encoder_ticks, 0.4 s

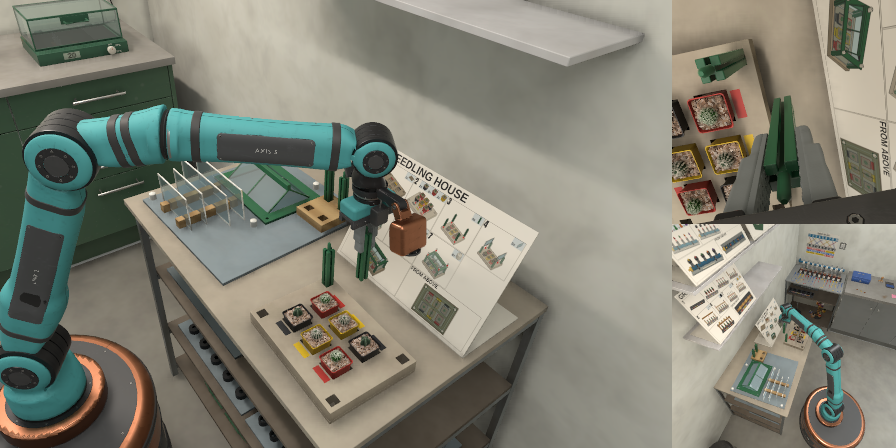R joints 43 17 77 0 85 56, 628 -528 172, 1 0 -100, 99 -15 1, 20. Base. Camera -60 -1062 865, 60 54 -60, 69 -72 4
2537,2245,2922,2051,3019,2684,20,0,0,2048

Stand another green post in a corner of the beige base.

2626,2300,2840,2052,3047,2607,0,0,0,2048
